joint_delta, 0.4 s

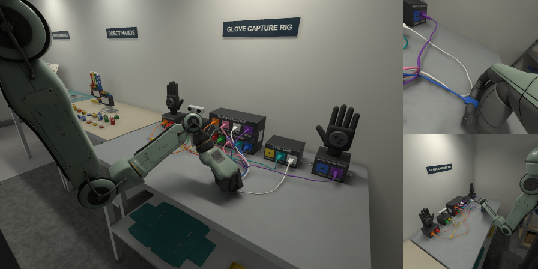R joints 23 5 114 -36 -99 71, 472 -287 -2, 17 -5 -98, -22 -98 2, 3, tips 22 39 128, 25 70 131, 8 52 78, -13 50 70. Torso joints 554. Base. Camera -70 -559 467, 74 53 -40, 59 -81 1

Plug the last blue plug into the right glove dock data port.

R543491540548533394497t501510496i502490495m500501498r500502498 B500500500
